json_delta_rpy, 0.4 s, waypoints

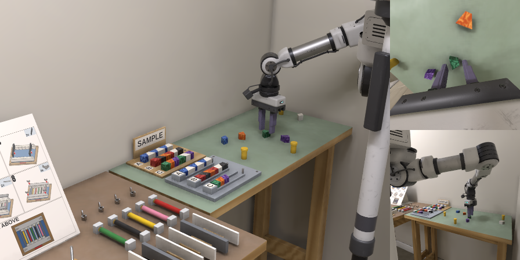R 701 -52 31, 0 -1 -100, 99 10 0, 35. Base. Camera -589 1162 701, 76 -54 -36, -57 -82 1

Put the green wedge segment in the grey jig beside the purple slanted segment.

{"arm": {"position": {"x": 0.0, "y": 0.0, "z": -8.0}, "rotation": {"roll": 0.0, "pitch": -0.1, "yaw": 0.0}, "grip": 0.13}, "base": {"forward": 0.1, "left": 0.6, "turn_left": 0.0}}
